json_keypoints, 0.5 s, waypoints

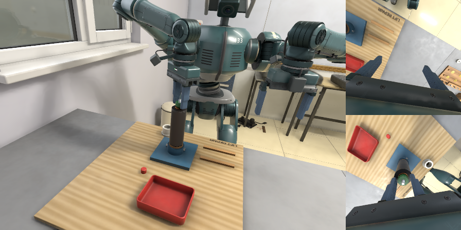R 476 -159 216, 0 0 -100, -82 -57 0, 36. L 511 132 230, 0 0 -100, 0 100 0, 110. Base. Camera 1045 -143 456, -89 -6 -45, -10 99 7
{"right": {"points": [476.5, -158.9, 336.4, 499.2, -142.9, 216.3, 453.4, -174.9, 216.4]}, "left": {"points": [510.5, 132.2, 350.4, 510.5, 197.1, 230.4, 510.6, 67.1, 230.4]}, "base": [0.0, 0.0, 0.000]}

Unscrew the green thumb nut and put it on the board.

{"right": {"points": [475.8, -158.7, 337.2, 486.5, -157.3, 217.2, 464.9, -160.1, 217.2]}, "left": {"points": [510.4, 132.2, 350.0, 510.4, 197.2, 230.0, 510.4, 67.2, 230.0]}, "base": [-0.2, -0.1, 0.000]}
